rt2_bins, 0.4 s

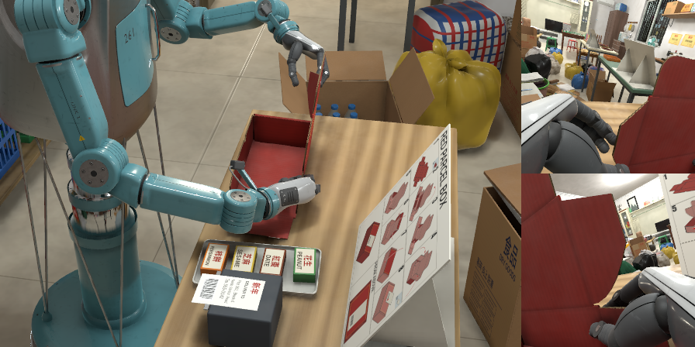R 518 -102 44, -1 92 -40, 98 9 18, 0, tips 21 41 122, 21 53 125, 4 49 124. L 481 158 149, 3 -82 -58, -100 -3 0, 26, tips 15 -26 124, 21 -68 126, 4 -68 125. Base. Camera 711 -1530 1020, -16 82 -55, 98 19 0

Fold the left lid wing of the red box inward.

0 128 128 128 128 128 128 255 128 128 128 128 128 128 128 128 128 96 104 127 128 128 145 185 128 128 128 128 128 128 128 128 128 128 128 128
